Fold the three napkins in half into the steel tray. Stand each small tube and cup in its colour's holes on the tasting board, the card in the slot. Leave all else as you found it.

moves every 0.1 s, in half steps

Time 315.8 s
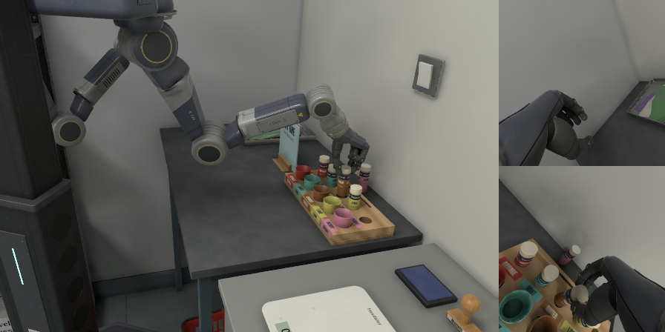C526 R572615494503600495588500547024t515526624i524566625m506565625r490543556l478542551e480595488 L441580594531589534480541411028t515475625i521432626m504432625r488431621l473429609e375597513

R498504498
R496506498
R496504500
hold
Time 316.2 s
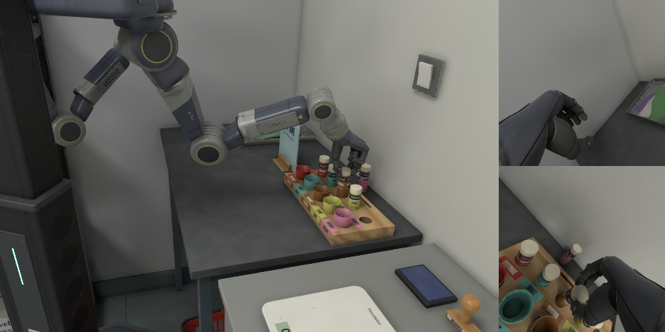C526 R572616494503600495588500547024t515526624i524566625m506565625r490543556l478542551e479595488 L441580594531589534480541411028t515475625i521432626m504432625r488431621l473429609e375597513

R498498498
hold
hold
R498504498
R498508498
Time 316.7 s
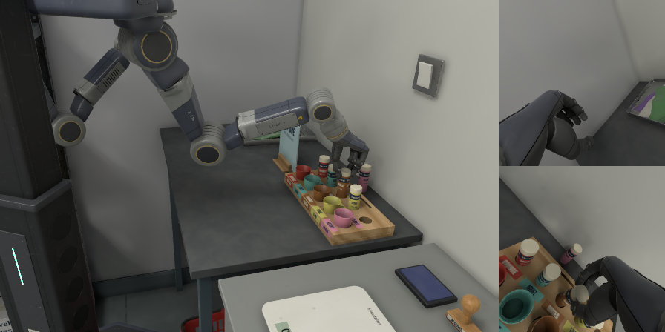C526 R572617494503600495588500547024t515526624i524566625m506565625r490543556l478542551e479595488 L441580594531589534480541411028t515475625i521432626m504432625r488431621l473429609e375597513

R498510498
R498510498
R496510498
R496508498
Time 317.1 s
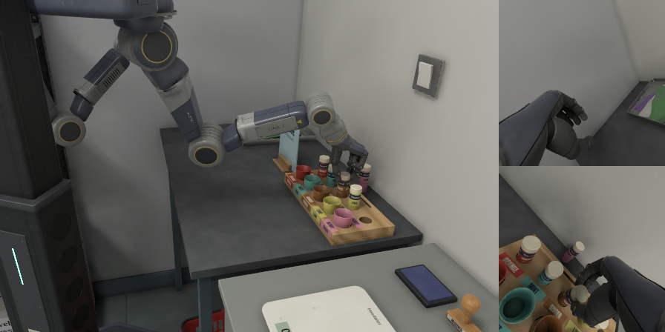C526 R572620494503600495588500547024t515526624i524566625m506565625r490543556l478542551e478596487 L441580594531589534480541411028t515475625i521432626m504432625r488431621l473429609e375597513

R498504498
hold
hold
hold
Rt500505499i500498500m500497499
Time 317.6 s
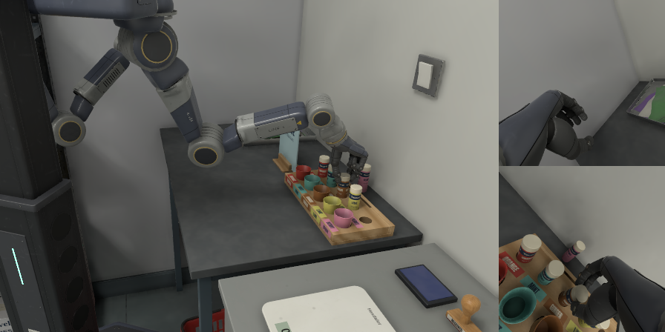C526 R572620494503600495588500547024t515526624i524566625m506565625r490543556l478542551e478596487 L441580594531589534480541411028t515475625i521432626m504432625r488431621l473429609e375597513

Rt500499500i500499500m500499500
Rt500498500i500501500m500502500
Rt500498500i500503500m500503500
Rt500497500i500505500m500504500
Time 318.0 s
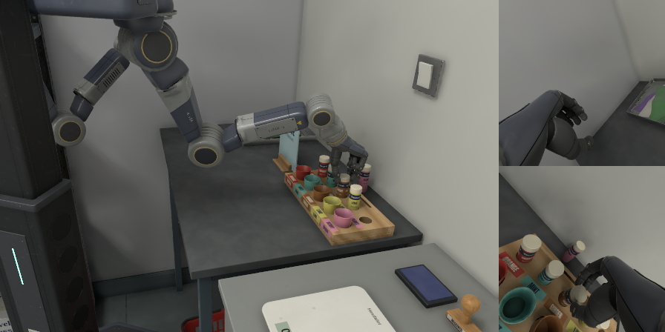C526 R572620494503600495588500547029t515524624i524569625m506568625r490543556l478542551e478596487 L441580594531589534480541411028t515475625i521432626m504432625r488431621l473429609e375597513

Rt500493500i500508500m500509500r500499502l500499501
Rt500494500r500497503l501497503
Rr500499506l501498505
Rr500499504l500499503
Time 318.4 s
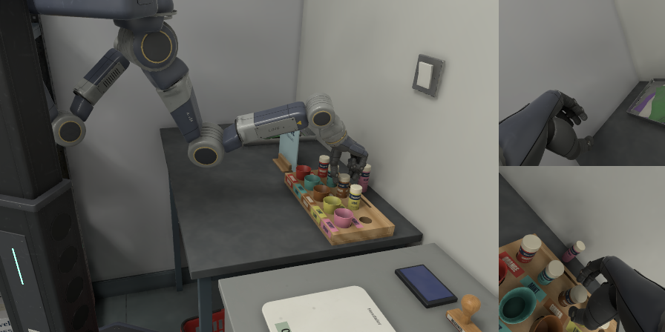C526 R572620494503600495588500547043t515518624i524576625m506576625r490540561l479539555e478596487 L441580594531589534480541411028t515475625i521432626m504432625r488431621l473429609e375597513

Rl500500502
Rr500500502l500500502
Rr500500502
Rr500500502l501500502
Rr500500502
R498490500r500500502l500500502
